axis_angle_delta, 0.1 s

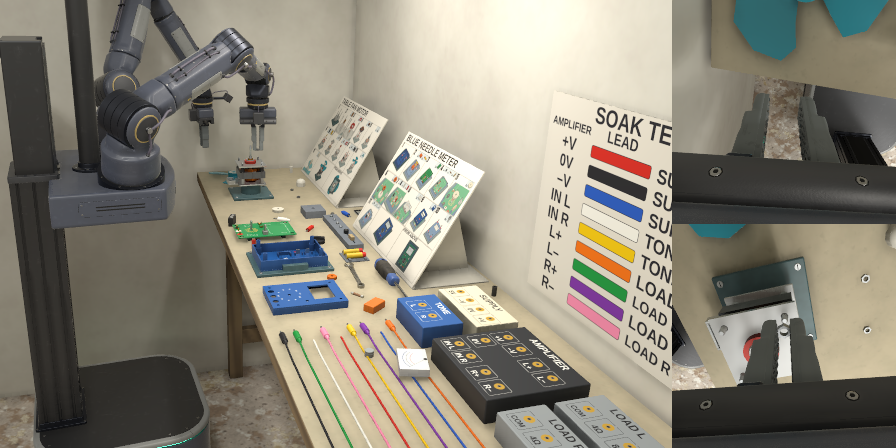R 476 205 146, 0 0 -100, 98 -20 0, 9. L 342 381 123, 2 0 -100, 2 -100 0, 23. Base. Camera -75 -1843 646, 35 87 -34, 93 -36 3

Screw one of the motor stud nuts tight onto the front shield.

right position: 0.0 -0.2 0.0; gripper: 0.0
base: 0.0 0.0 0.0
